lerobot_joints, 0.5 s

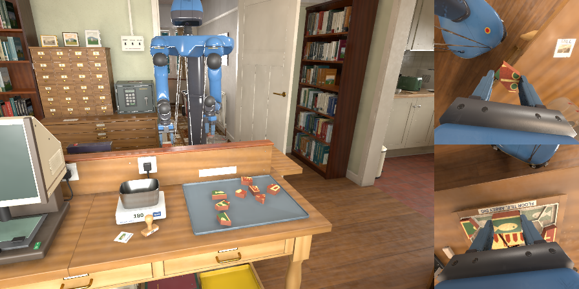R joints -29 25 79 0 -105 -3, 518 29 80, -1 0 -100, -53 85 0, 57. L joints 9 -24 137 0 -113 -42, 272 245 96, 0 0 -100, 55 84 0, 53. Torso joints 691. Base. Camera 1969 801 642, -90 -27 -34, -28 96 0
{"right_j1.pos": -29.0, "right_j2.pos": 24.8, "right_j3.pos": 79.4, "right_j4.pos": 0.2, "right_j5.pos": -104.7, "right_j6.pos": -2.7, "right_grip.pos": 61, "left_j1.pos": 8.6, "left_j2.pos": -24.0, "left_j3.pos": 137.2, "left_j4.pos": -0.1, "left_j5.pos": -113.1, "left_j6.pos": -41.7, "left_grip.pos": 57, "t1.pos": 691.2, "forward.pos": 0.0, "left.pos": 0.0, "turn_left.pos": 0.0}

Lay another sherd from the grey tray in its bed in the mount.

{"right_j1.pos": -29.5, "right_j2.pos": 27.3, "right_j3.pos": 73.2, "right_j4.pos": 0.2, "right_j5.pos": -100.6, "right_j6.pos": -2.4, "right_grip.pos": 50, "left_j1.pos": 8.7, "left_j2.pos": -23.9, "left_j3.pos": 137.2, "left_j4.pos": 0.0, "left_j5.pos": -113.1, "left_j6.pos": -41.7, "left_grip.pos": 47, "t1.pos": 691.2, "forward.pos": -0.1, "left.pos": 0.0, "turn_left.pos": 0.0}
